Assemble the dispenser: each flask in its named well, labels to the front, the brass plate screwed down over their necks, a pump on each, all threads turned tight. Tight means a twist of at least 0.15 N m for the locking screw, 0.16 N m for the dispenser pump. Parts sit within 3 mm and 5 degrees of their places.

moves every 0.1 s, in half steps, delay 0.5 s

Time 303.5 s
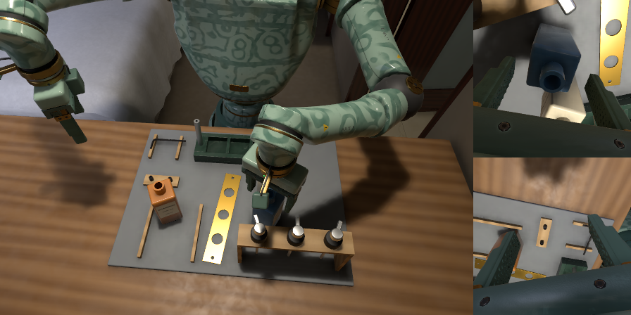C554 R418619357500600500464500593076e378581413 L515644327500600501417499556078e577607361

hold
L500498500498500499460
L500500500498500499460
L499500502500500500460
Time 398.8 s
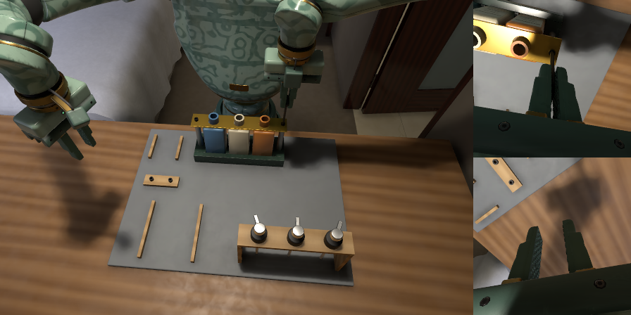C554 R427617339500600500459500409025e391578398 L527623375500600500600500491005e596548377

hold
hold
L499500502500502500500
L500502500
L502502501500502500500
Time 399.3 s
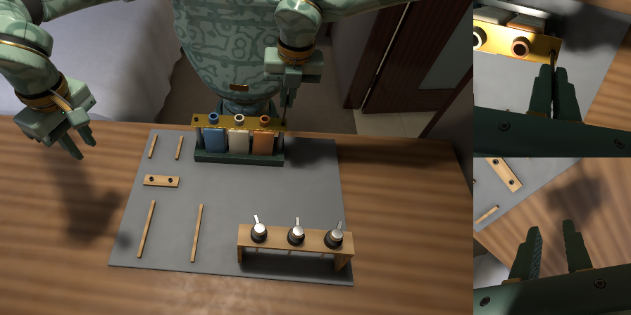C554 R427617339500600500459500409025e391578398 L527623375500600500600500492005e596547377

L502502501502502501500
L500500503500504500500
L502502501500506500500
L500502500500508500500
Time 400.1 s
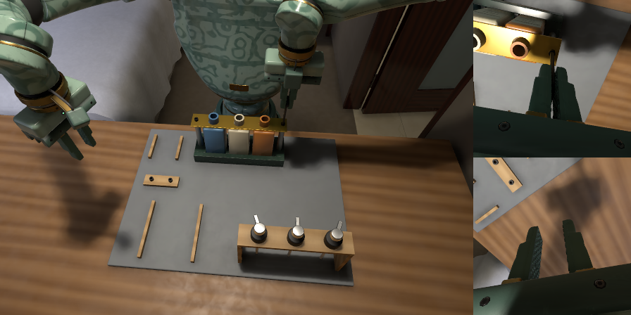C554 R427617339500600500459500409025e391578398 L527623375500600500599500489005e597548377

L502502501500522500500
L502502501500516500500
hold
hold
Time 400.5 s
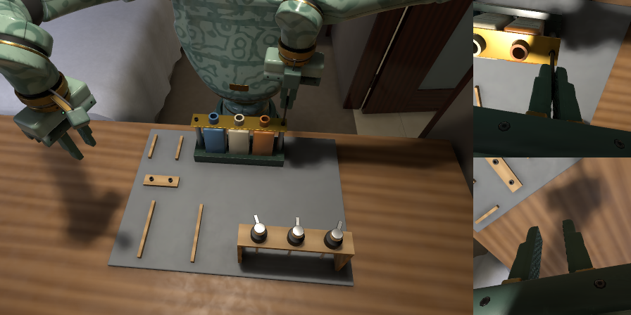C554 R427617339500600500459500409025e391578398 L527623375500600500598500481005e597549376

L502502501500502500500
L502502501500514500500
L502502501500530500500
L500500503498548499500
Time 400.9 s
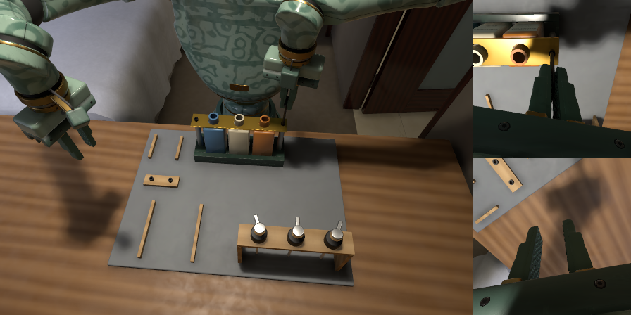C554 R427617339500600500459500409025e391578398 L527623375499600500595501468005e598551376

L500500503498560499500
L502500501500568500500
L500502500501568498500
L502500501500568500500
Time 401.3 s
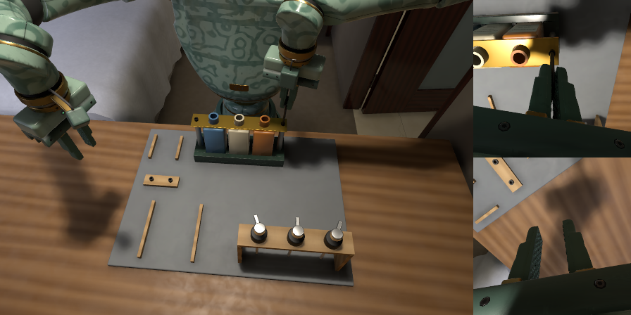C554 R427617339500600500459500409025e391578398 L527623375499600500593501464005e598551376

L502500501500568500500
L503500500500568500500
L502500501498568499500
L502502501498566499500
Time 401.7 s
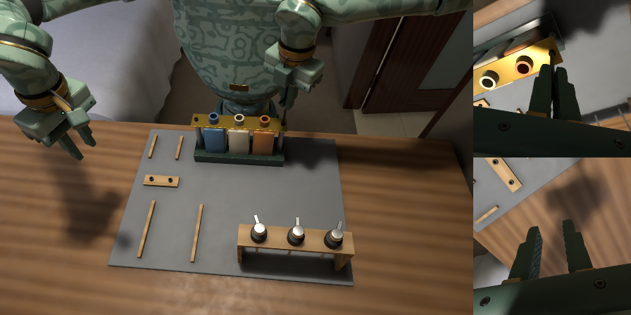C554 R427617339500600500459500409025e391578398 L527623375499600500571500430005e599555374

L503502500500566500500
L501500498501568498500
L502500501498568499500
L500502500498568499500
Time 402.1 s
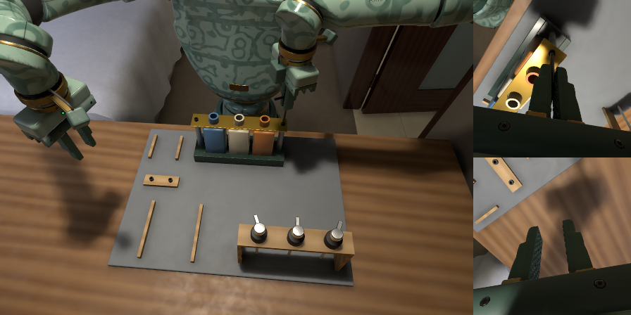C554 R427617339500600500459500409025e391578398 L527623375499600500535501406005e599560372

L500498500500498500500
hold
hold
L500500503
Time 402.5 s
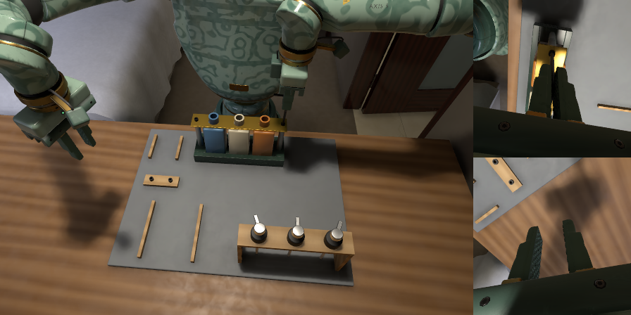C554 R427617339500600500459500409025e391578398 L527623375499600501480501402005e600565371

hold
hold
L499500502500504500500
L499500502500512500500
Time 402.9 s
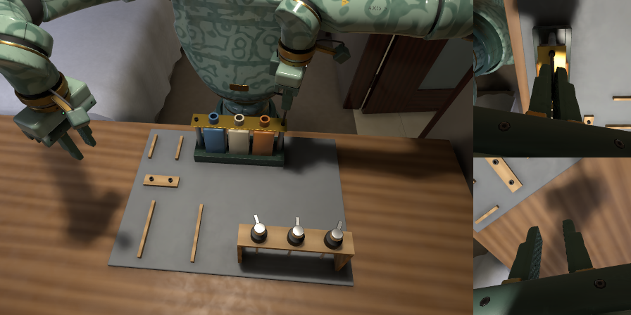C554 R427617339500600500459500409025e391578398 L527623375500600501469501405005e599566370

L500500500500518500500
L500500500502520501500
L500500500502520501500
L500500500500520500500
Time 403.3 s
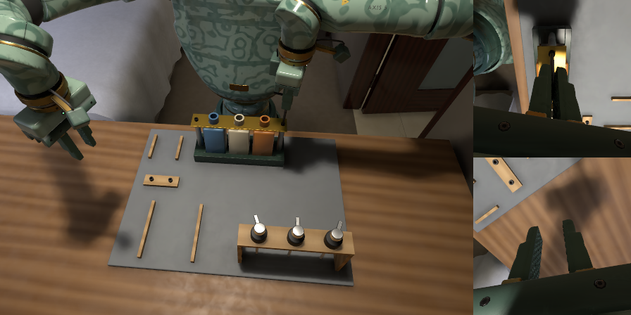C554 R427617339500600500459500409025e391578398 L527623375500600500469500405005e599566370

L502500501499514502500
L502500501499508502500
hold
hold
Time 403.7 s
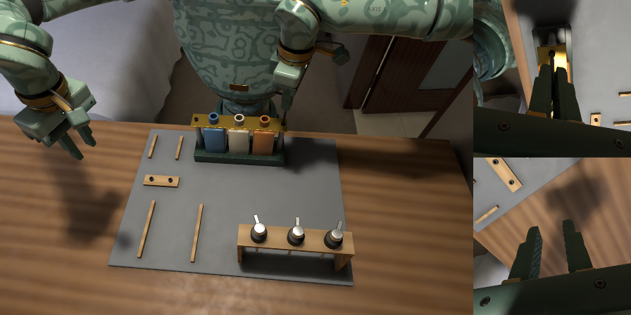C554 R427617339500600500459500409025e391578398 L527623375500600501459501409005e599567370

L500500500500498500500
L502500501500490500500
L502500501500484500500
L502500501500480500500
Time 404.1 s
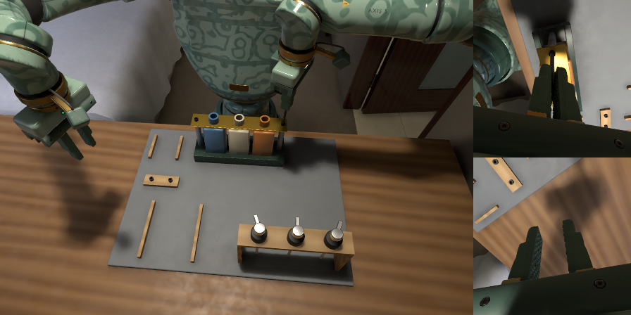C554 R427617339500600500459500409025e391578398 L527623375499600501450500413005e600568370

L500498503498482499500
L500494503
L499490502
L500486500
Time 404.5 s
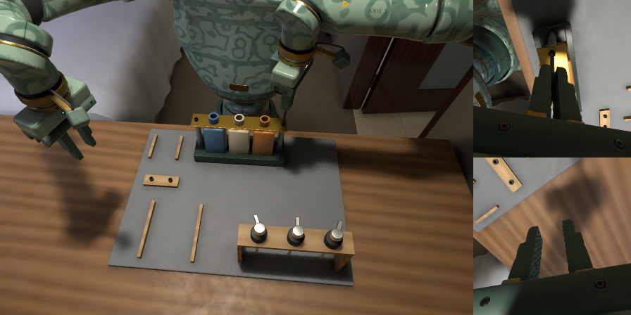C554 R427617339500600500459500409025e391578398 L527623375499600501453501412005e600568370

L502486501
hold
hold
hold
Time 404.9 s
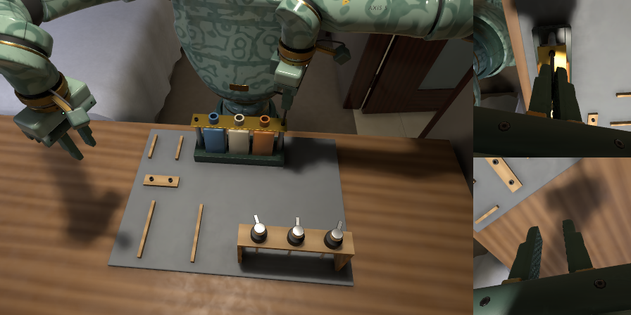C554 R427617339500600500459500409025e391578398 L527623375500600500463500407005e600566370

L480488503500482500500
L459472504500462500500
L428452505500436500500
L405440508502414501500
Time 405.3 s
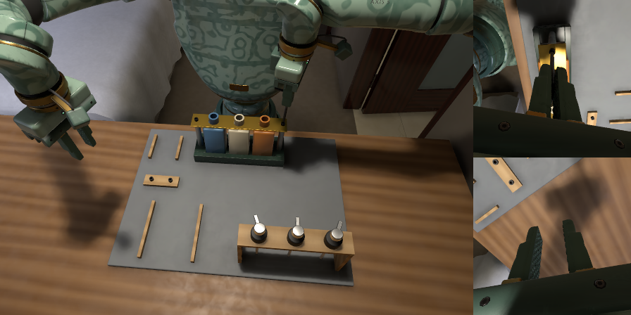C554 R427617339500600500459500409025e391578398 L527621375500600500463500407005e600565371

L390442509502398501500
L383454511500392500500
L379482510500390500500
L380510511499390502500
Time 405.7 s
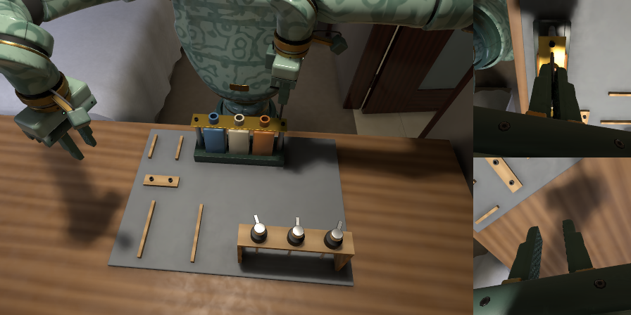C554 R427617339500600500459500409025e391578398 L523618375500600500475500403005e595561370

L386530511498394503500
L397542509498404503500e391502517
L432546506500436503500e430522499
L469544504500470503500
